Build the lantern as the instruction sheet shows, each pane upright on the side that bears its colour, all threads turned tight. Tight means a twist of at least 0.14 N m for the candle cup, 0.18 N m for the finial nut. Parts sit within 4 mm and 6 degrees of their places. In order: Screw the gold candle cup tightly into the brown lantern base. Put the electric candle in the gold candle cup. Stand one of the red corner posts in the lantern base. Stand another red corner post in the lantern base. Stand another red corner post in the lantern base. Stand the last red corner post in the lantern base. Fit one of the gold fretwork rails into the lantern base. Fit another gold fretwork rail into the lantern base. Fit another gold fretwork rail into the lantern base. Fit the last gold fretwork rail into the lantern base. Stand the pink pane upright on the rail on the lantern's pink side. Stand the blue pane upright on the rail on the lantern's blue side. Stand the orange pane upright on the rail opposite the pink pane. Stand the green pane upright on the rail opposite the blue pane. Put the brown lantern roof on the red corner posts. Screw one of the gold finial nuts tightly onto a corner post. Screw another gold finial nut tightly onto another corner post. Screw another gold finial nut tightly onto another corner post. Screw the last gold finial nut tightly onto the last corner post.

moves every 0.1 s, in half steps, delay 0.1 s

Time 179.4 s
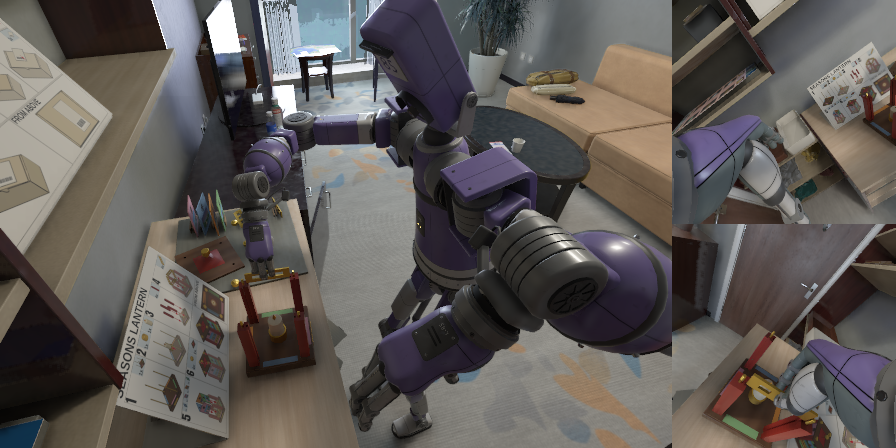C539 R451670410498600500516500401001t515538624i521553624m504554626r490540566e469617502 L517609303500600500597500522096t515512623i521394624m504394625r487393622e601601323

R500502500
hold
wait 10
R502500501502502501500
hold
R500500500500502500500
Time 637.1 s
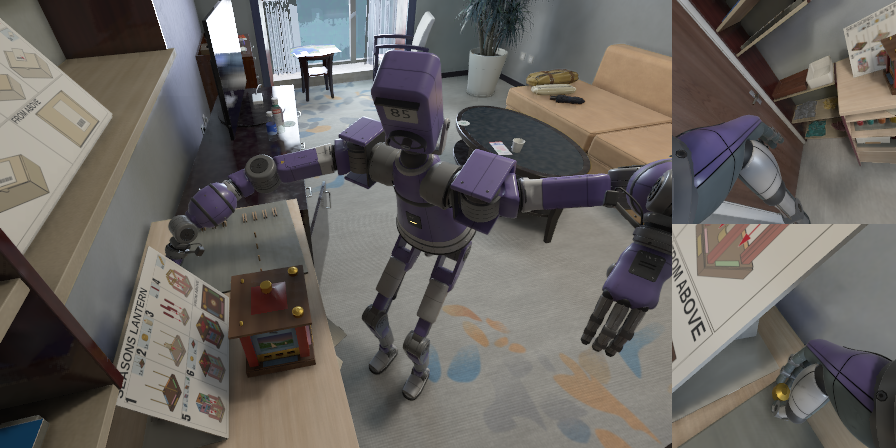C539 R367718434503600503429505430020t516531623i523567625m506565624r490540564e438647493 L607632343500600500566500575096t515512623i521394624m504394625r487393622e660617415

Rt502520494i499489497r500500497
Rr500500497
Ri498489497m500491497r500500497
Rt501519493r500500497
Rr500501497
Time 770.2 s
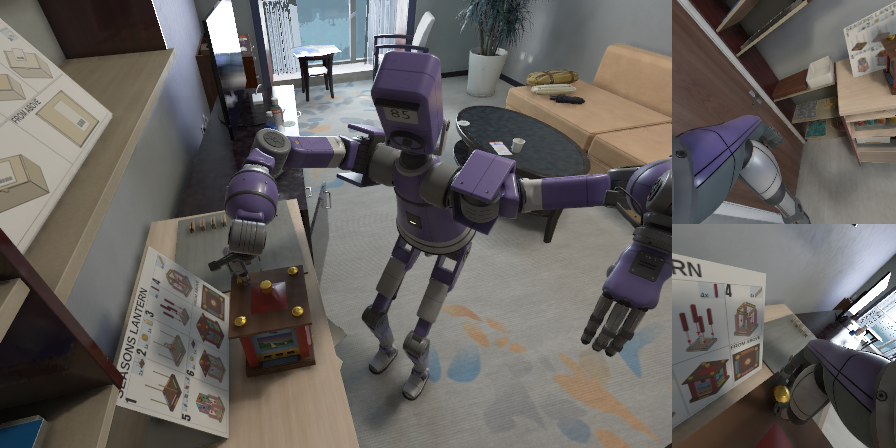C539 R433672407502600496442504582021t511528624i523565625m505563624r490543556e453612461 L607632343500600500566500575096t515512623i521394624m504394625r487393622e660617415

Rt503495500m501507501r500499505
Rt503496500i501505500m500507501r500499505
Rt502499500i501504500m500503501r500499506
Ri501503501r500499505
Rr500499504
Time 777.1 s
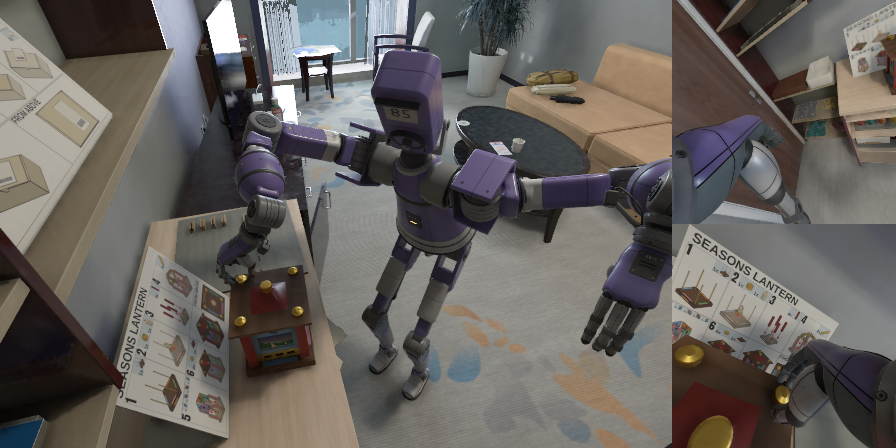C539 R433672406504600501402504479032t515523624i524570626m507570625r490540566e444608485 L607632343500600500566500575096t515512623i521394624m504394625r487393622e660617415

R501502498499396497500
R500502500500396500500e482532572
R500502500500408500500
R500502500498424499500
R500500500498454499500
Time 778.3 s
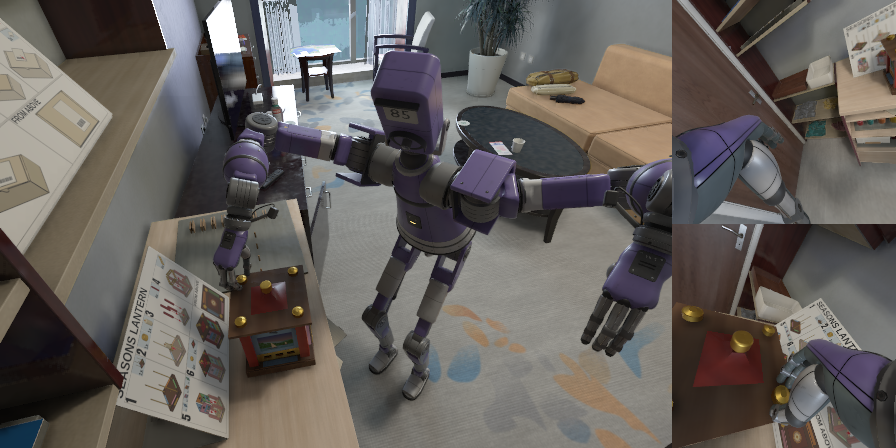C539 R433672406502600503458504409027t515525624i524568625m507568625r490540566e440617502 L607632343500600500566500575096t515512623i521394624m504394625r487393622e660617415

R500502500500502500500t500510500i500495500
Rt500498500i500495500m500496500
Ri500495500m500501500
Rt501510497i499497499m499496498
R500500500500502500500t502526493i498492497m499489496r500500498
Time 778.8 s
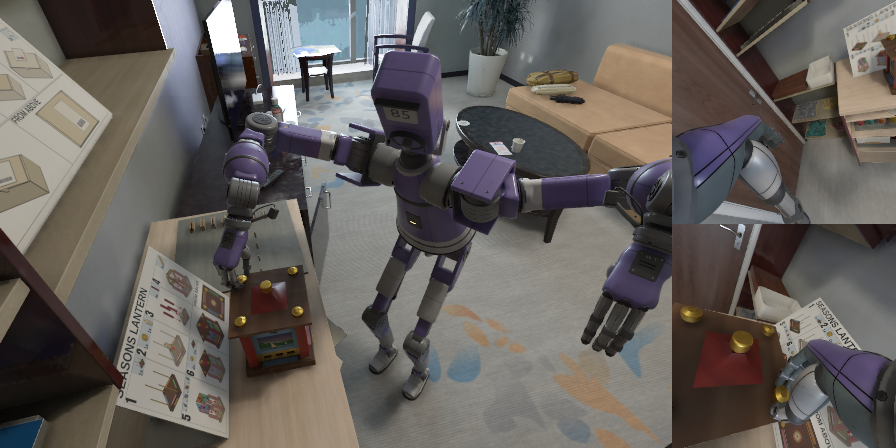C539 R433672406502600503458504409022t515526625i524562625m507563625r490540566e440617502 L607632343500600500566500575096t515512623i521394624m504394625r487393622e660617415

R500500500500506500500t504539485i497486494m499483493r500500497
R498500499500522500500i498485494m499483492e504484491
R498500499500540500500t504537483i498484493m499482491r500500497
R498500499500556500500t504535484i498486494r500500497
R497500501502566501500t505533486i498489495m499483492
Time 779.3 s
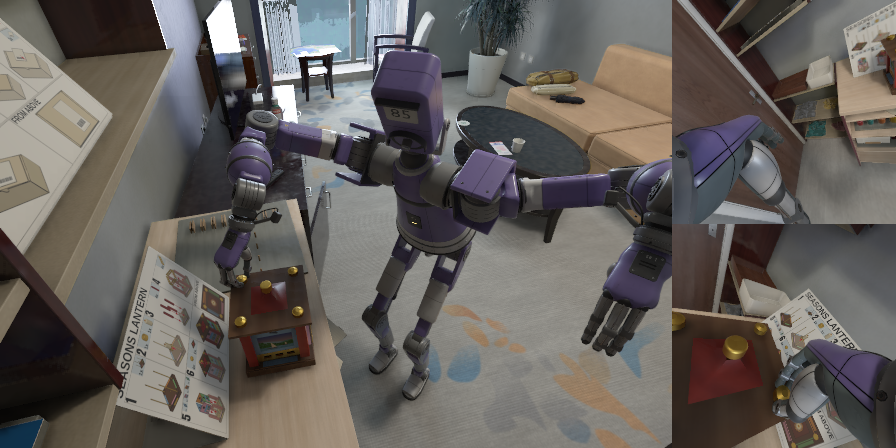C539 R433672406503600503436504423017t512530624i524559624m507563625r490541562e441614499 L607632343500600500566500575096t515512623i521394624m504394625r487393622e660617415

R495500502502572501500t507530488i498491497m498484493r500500497
R495500502500574500500t510528489i498492497m498485493e514474449
R495500502500574500500t512526491i498493498m499485493r500501497
R496500504503572499500t515524492i498494498m500485494
R499500502501562498500t515523492i498492497m500488495r500501498
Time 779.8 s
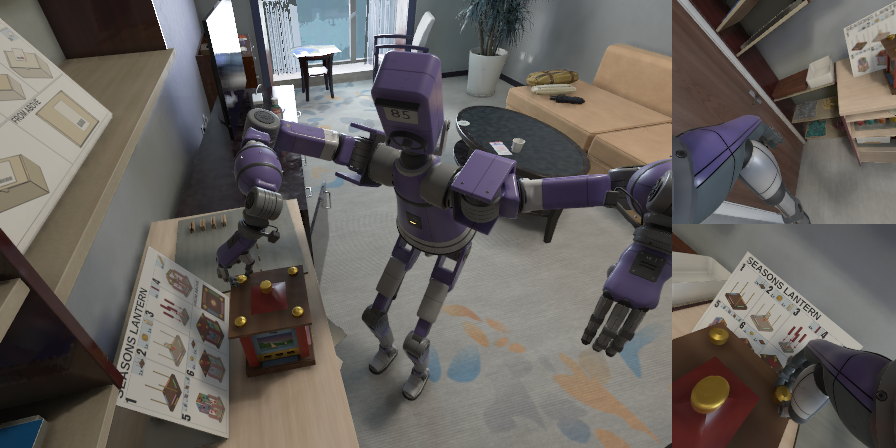C539 R433672407504600501403505477015t508531624i524561625m505560624r490541558e444609486 L607632343500600500566500575096t515512623i521394624m504394625r487393622e660617415

R501500498500552500500t515522493i498490497m500491497r500501499
R502500496500530500500t515521493i498492497m500494497r500501499
R502500492500512500500t515520493i497489496m500497499r500501499e508492484
Rt516519494
hold
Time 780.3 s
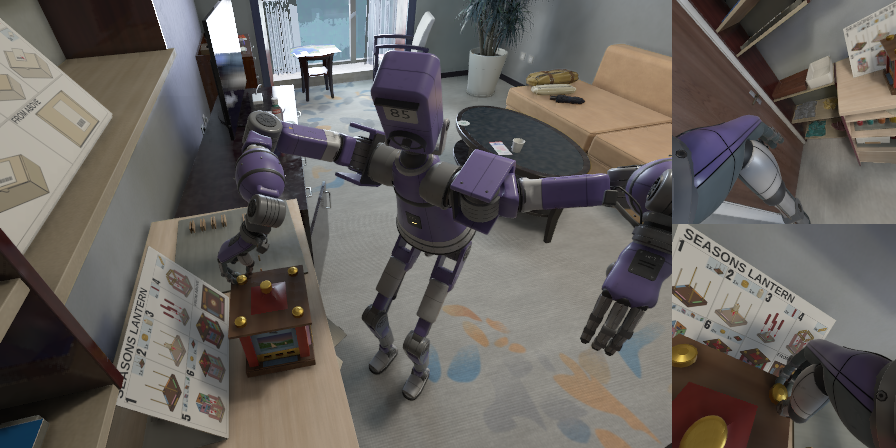C539 R433672408504600500400504502013t508532623i523562625m506557623r490543556e446607481 L607632343500600499566501575096t515512623i521394624m504394625r487393622e660617415

Rt513515496i499491497m500498499
Rt504505499i500497499m500499499
Rt500499500i501500500m500501500
Rt500499500i500501500
Rt502499500i500502500m500502500
Rt503498500i500503500m500502500
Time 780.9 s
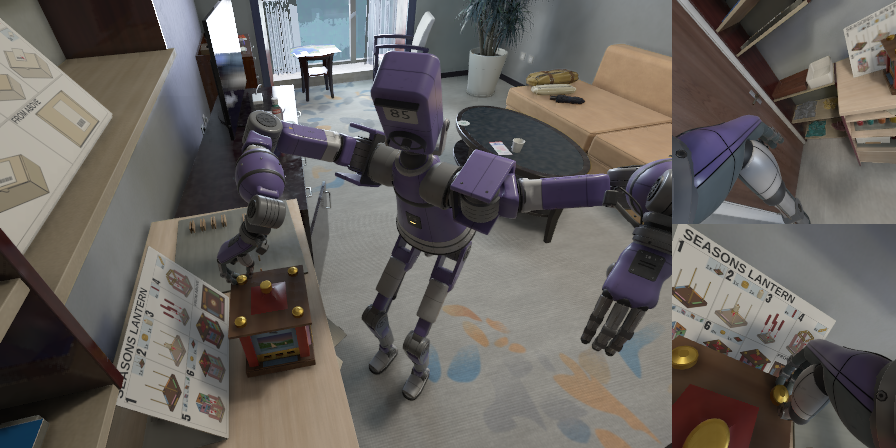C539 R432672407504600500400504502018t505529624i523564625m505559624r490543556e446607480 L607632343500600500566500575096t515512623i521394624m504394625r487393622e660617415

Rt504495500i500506500m500507500r500499502
Rt507494500i500506500m500509501r500499505
Rt508495500i500503500m501510501r500499505
Rt505498500m501505501r500499506
Rt502501501i500500501r500499505
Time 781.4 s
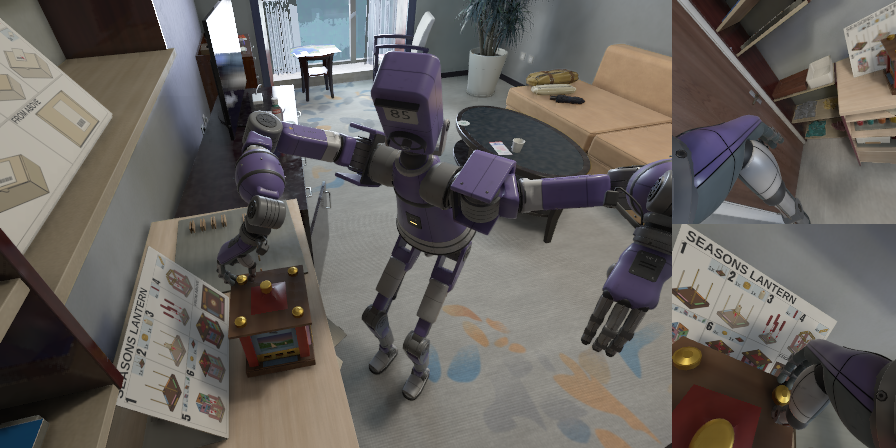C539 R433672407504600500400504501033t515522624i524570625m506571625r490541561e446607480 L607632343500600500566500575096t515512623i521394624m504394625r487393622e660617415

Rm500499501r500499504
R500500500r500499503
hold
Rr500500501
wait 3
R500502500500494500500i501501500
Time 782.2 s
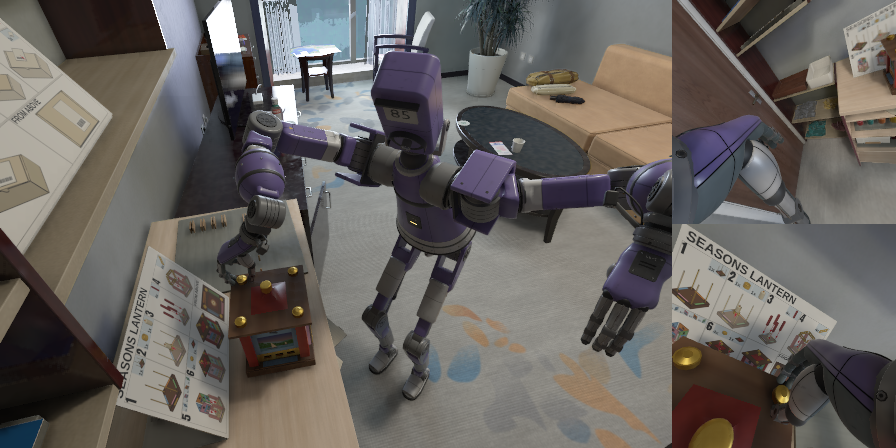C539 R433672407504600500400504501031t515524625i523569626m506570626r490540566e446607480 L607632343500600500566500575096t515512623i521394624m504394625r487393622e660617415

R500502500500468500500
R501502498500440500500
R500502500500418500500e480516566
R501502498501404498500
R501502498498408499500i500501500
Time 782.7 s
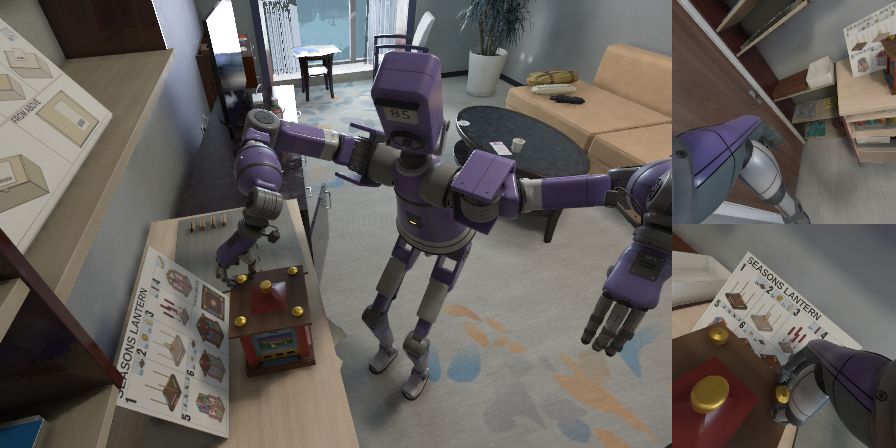C539 R433672406504600503415505448031t515524625i524570625m506569626r490540566e442611493 L607632343500600500566501575096t515512623i521394624m504394625r487393622e660617415

R500502500498426499500e489522548
R500500500498454499500
Rm500501500
hold
Ri500499500
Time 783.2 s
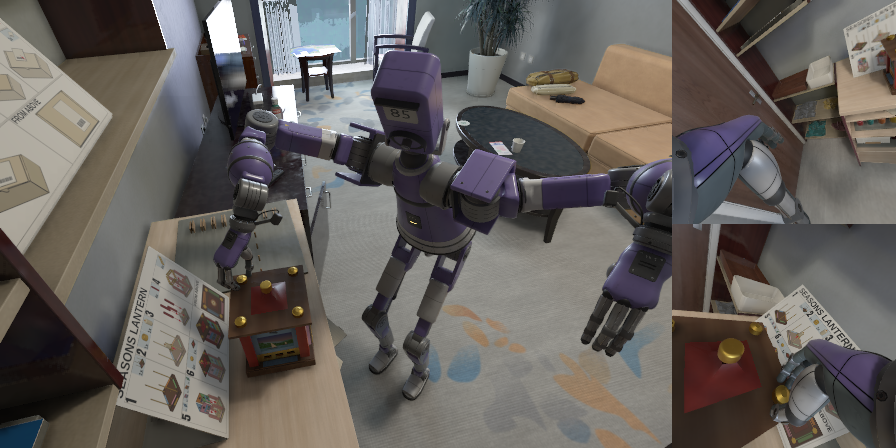C539 R433672406503600503439504421031t515524625i524570625m506570625r490540566e441614500 L607632343500600500566500575096t515512623i521394624m504394625r487393622e660617415

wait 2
Rt505511500i497493501m498491501
hold
Ri497493500m497492501
Rt506513498i498492499m498491499
Rt507518496i499491499m499489498
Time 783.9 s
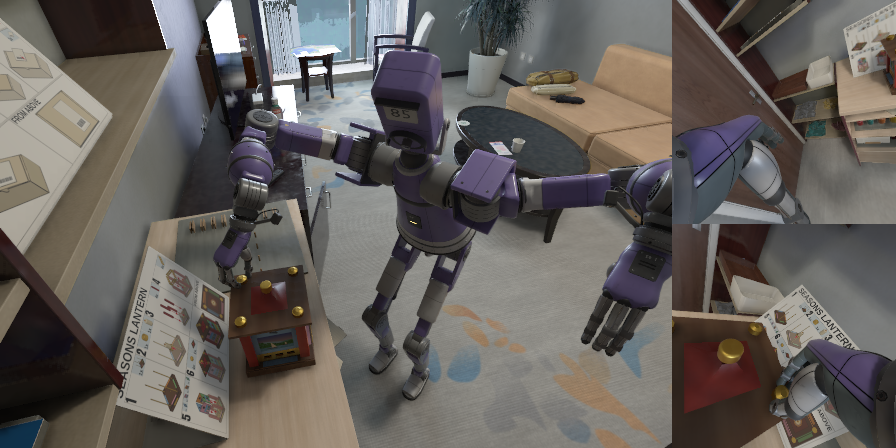C539 R433672406503600503438504421019t518529626i521564627m503561627r490540566e441614500 L607632343500600500566500575096t515512623i521394624m504394625r487393622e660617415

Rt508524494m501488497
Rt508527492m502488495
Rt507528491m503490494
Rt505527491m503492495
Rt503527491m503494496
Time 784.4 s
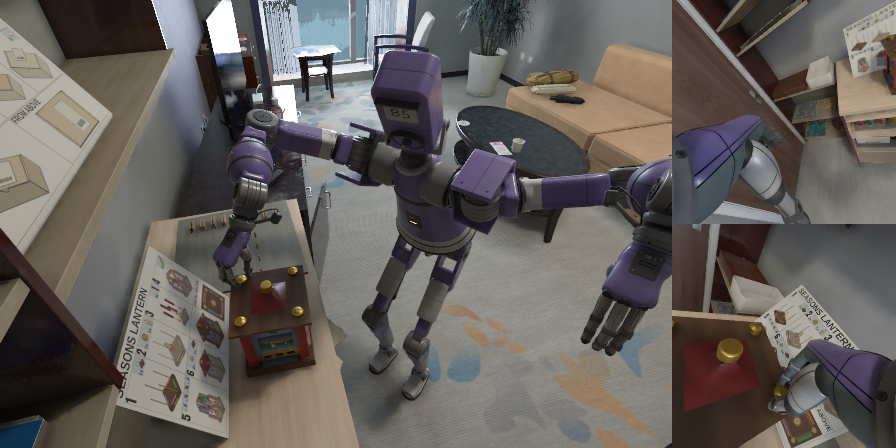C539 R433672407503600503439504421017t521530626i521564628m504559627r490540566e441614500 L607632343500600500566500575096t515512623i521394624m504394625r487393622e660617415

hold
hold
R502504496502518501500
R500504496502536501500
R500504496501548498500
R499504497501554498500e509482460
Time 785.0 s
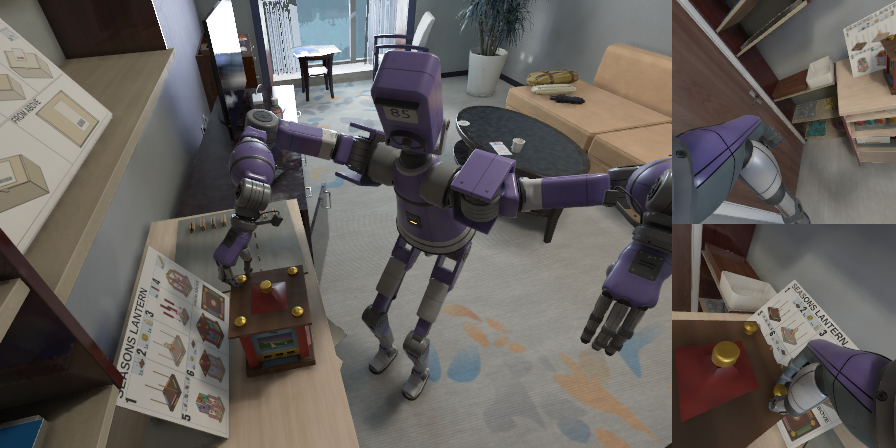C539 R433672407503600502427504432018t519530626i521564628m506562627r490540566e441612497 L607632343500600499566501575096t515512623i521394624m504394625r487393622e660617415

R497504496502554501500
R497504496502546501500
R497504501502528501500
hold
R496504503
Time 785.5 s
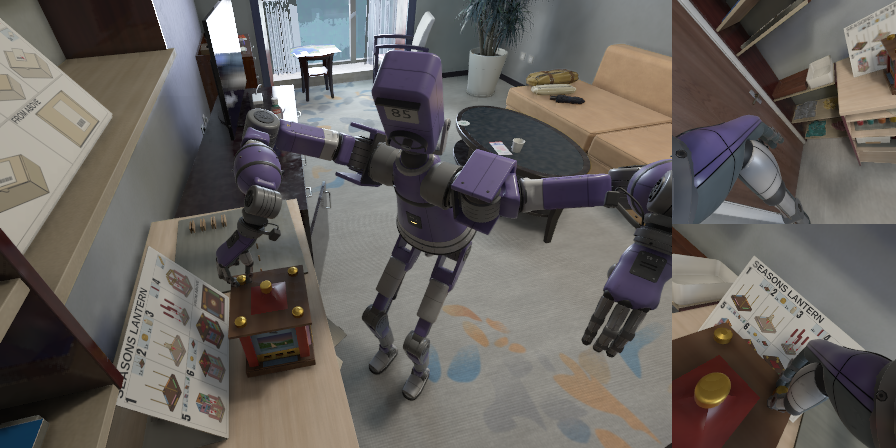C539 R433672406504600501408504462016t523532626i521562627m506563627r490540566e443609490 L607632342500600500566500575096t515512623i521394624m504394625r487393622e660617415

hold
R496504503500504500500
R496504503500518500500
R496504503501532498500
R496504503501538498500e512488468
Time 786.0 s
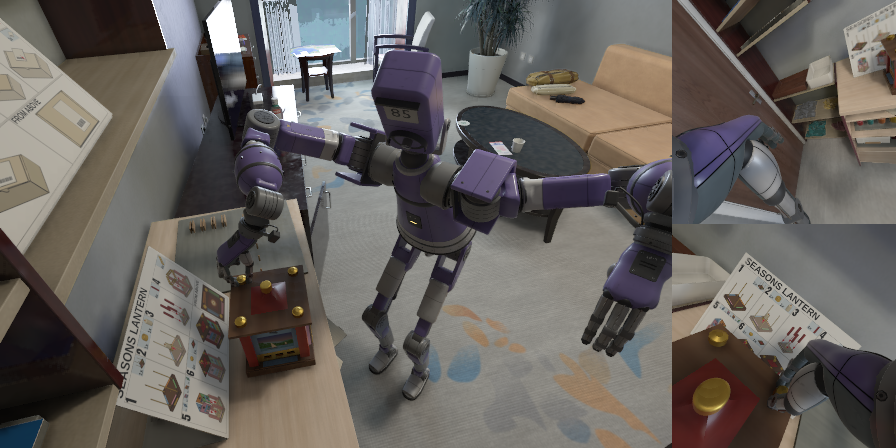C539 R433672406504600500404504472012t525536625i521562627m507564627r490540566e444609487 L607632343500600500566500575096t515512623i521394624m504394625r487393622e660617415

R496504504503536499500t493499499
R498502508502526501500t484491500i499496499
Rt477482501m499492497
Rt474477502m499494498
Rt472469502i500497499
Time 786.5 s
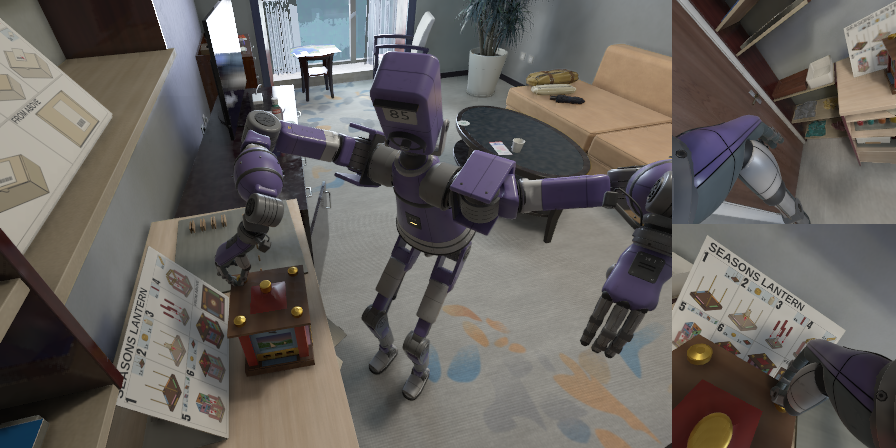C539 R432672406504600500401504490002t519540621i520557626m506557625r490540566e445608483 L607632342500600500566500575096t515512623i521394624m504394625r487393622e660617415

Rt477468501
Rt486470502m499499499
Rt501482500
Rt507502501m500499499
Rt505514500i500501500m501499500
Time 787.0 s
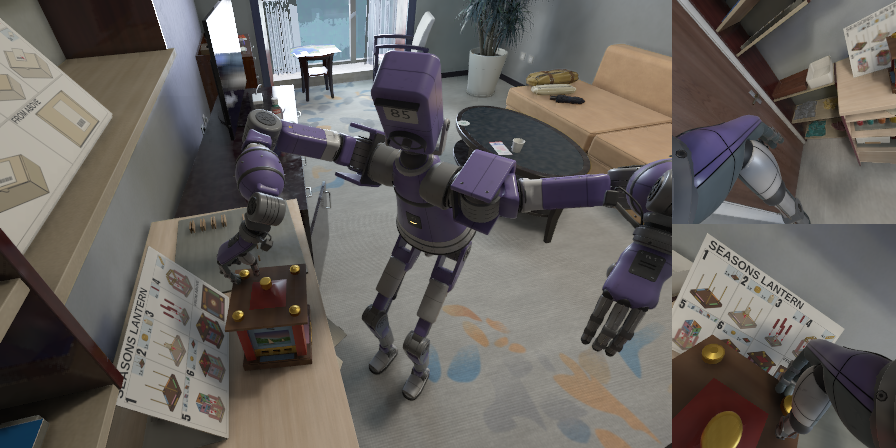C539 R433672407504600500401504490032t504508624i520554625m505556624r490540566e445608483 L607632343500600500566500575096t515512623i521394624m504394625r487393622e660617415

Rt501514500i500502500m501500500
Rt500507499i500503500m500501500
Rt499500500i499503500m500502500
Rt500497500i499504500m500503500
Rt504496500i500512500m500513500
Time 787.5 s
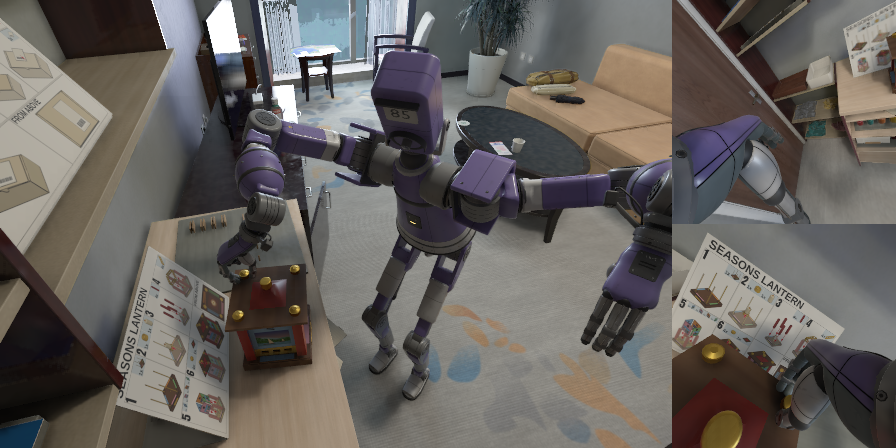C539 R433672407504600500401504489024t505519624i519558625m506558624r490540566e445608483 L607632343500600500566500575096t515512623i521394624m504394625r487393622e660617415

Rt507500500i503512500
Rt507504500i502509500
Rt505506501i503504501m500503501
hold
Rt502503500i502500500
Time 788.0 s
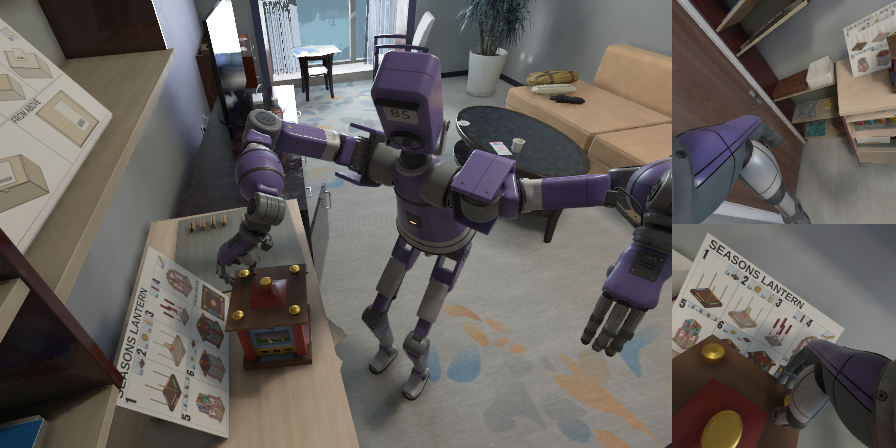C539 R433672407504600500401504490032t513522625i523570626m506570625r490540566e445608483 L607632343500600500566500575096t515512623i521394624m504394625r487393622e660617415

hold
R502502501501484498500
R506502505501458498500
R508500511500434500500
R506502514500420500500m501500500e482520576
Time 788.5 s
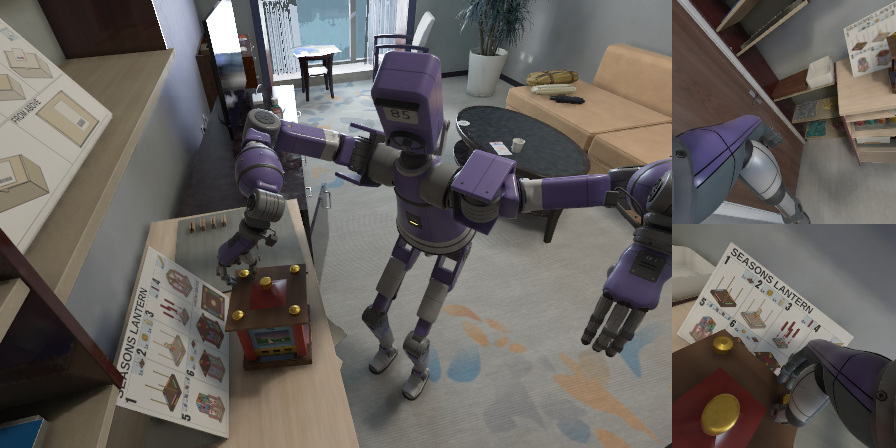C539 R434672408504600502407505463031t514524624i524570625m506570625r490540566e443609490 L607632343500600500566500575096t515512623i521394624m504394625r487393622e660617415

R504502513498412499500e486524578
R502502514498408499500e489526575
R498500513500414500500e491530558
R494500508500428500500
R494500504500450500500
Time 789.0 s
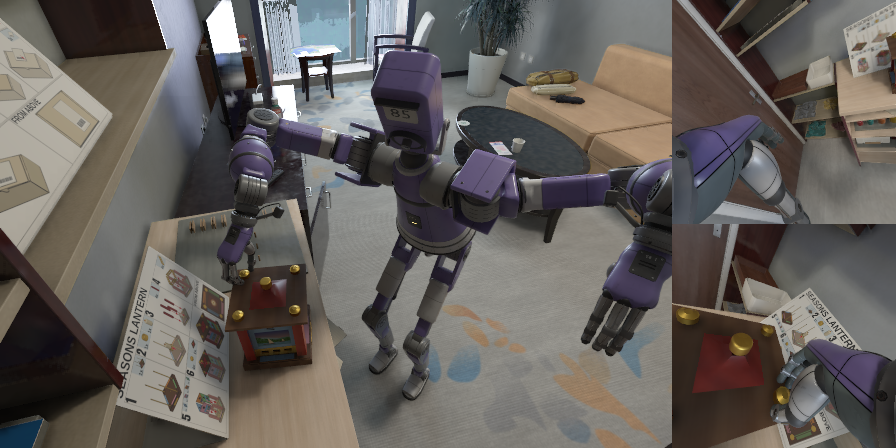C539 R434672411502600504458504409031t515524624i524570625m507570625r490540566e440616506 L607632343500600500566501575096t515512623i521394624m504394625r487393622e660617415

R497500501500478500500
R500500500
hold
hold
Rt500503500i500497500m500497500
R500502500500502500500t500508500i500492500m500491500
